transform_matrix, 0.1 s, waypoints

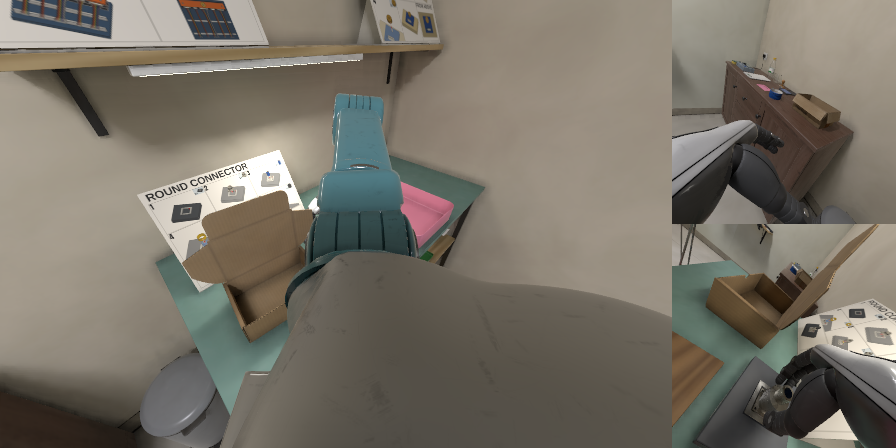R 185 -678 60, 1 0 -100, 83 55 0, 38, tips 15 20 124, 24 73 125, 7 73 125. L 415 194 145, 37 -77 -52, -86 -50 11, 96, tips 15 12 123, 21 -106 124, 4 -106 125. Base. Head -86 39. Camera 86 -85 564, 6 -77 -63, -100 -8 0
right matrix: -0.550 0.835 0.007 0.185 0.835 0.550 -0.004 -0.678 -0.007 0.003 -1.000 0.060; gripper: 0.038; thumb: 0.015 0.020 0.124; index: 0.024 0.073 0.125; middle: 0.007 0.073 0.125
left matrix: 0.345 -0.861 0.375 0.415 -0.408 -0.497 -0.766 0.194 0.845 0.111 -0.523 0.145; gripper: 0.096; thumb: 0.015 0.012 0.123; index: 0.021 -0.106 0.124; middle: 0.004 -0.106 0.125
base: 0.000 0.000 0.000
head: -1.493 0.687

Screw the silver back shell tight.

right matrix: -0.995 0.103 0.005 0.183 0.103 0.995 0.001 -0.680 -0.005 0.001 -1.000 0.060; gripper: 0.037; index: 0.023 0.073 0.125
left matrix: 0.345 -0.861 0.375 0.414 -0.408 -0.497 -0.766 0.194 0.845 0.111 -0.523 0.145
